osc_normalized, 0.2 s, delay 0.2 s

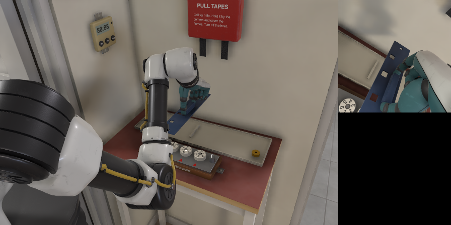R 534 -326 1057, 2 10 -99, 93 -36 -2, 36, tips 15 12 124, 15 81 125, 7 45 63, -10 42 56, -22 42 51. Base. Camera -214 -405 1525, 82 16 -54, 15 -99 -6

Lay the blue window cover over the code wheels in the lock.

[-0.034, 0.037, -0.080, 0.001, -0.009, 0.503, 0.57, 0.000, 0.000, 0.000, 0.000, 0.000, 0.000, 0.000, 0.000, 0.000, 0.000, 0.000, 0.000, 0.000, 0.000, 0.000, 0.000, 0.000, 0.000]
